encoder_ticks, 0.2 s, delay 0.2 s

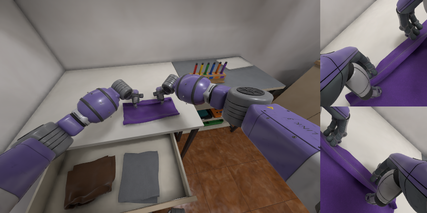R joints 95 12 -92 57 57 -44 36, 649 -2 828, -3 -1 -100, 93 36 -3, 29, tips 15 25 124, 21 69 125, 4 69 125, -13 70 122. L joints 71 29 -55 79 30 -64 41, 620 151 829, -3 0 -100, -100 2 3, 29, tips 15 -25 124, 21 -69 126, 4 -69 125, -13 -70 122. Torso joints 449. Base. Head 0 49. Camera 157 0 1331, 66 0 -75, 0 -100 0
3124,2189,998,2692,2695,1549,2459,29,15,25,124,21,69,125,4,69,125,-13,70,122,2857,2381,1428,2947,2392,1318,2510,29,15,-25,124,21,-69,126,4,-69,125,-13,-70,122,449,0,0,2048,2049,2602

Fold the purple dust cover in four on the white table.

3116,2183,998,2678,2691,1561,2453,30,15,24,124,21,69,125,4,69,125,-13,69,122,2851,2376,1426,2937,2385,1331,2511,29,15,-25,124,21,-69,126,4,-69,125,-13,-70,121,449,0,0,2048,2050,2602
